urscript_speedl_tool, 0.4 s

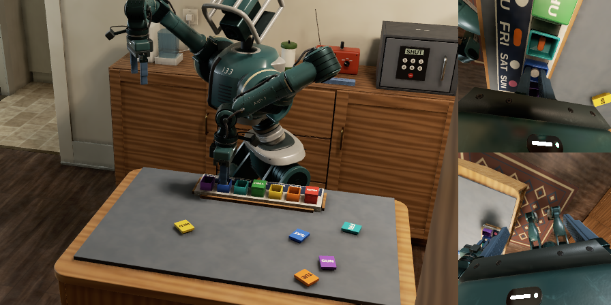R -272 610 1863, 0 100 0, -38 0 92, 110. L 9 848 1604, -1 100 0, -21 0 -98, 17. Base. Camera 905, 1 43 90, 100 -3 0

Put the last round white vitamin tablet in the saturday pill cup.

speedl(in_tool([0.000, 0.000, 0.000, 0.00, 0.00, 0.00]), a=5) # right
rq_move(0) # right
speedl(in_tool([-0.001, 0.000, 0.024, 0.00, 0.00, 0.00]), a=5) # left
rq_move(222) # left
set_base([0.000, 0.000, 0.000])
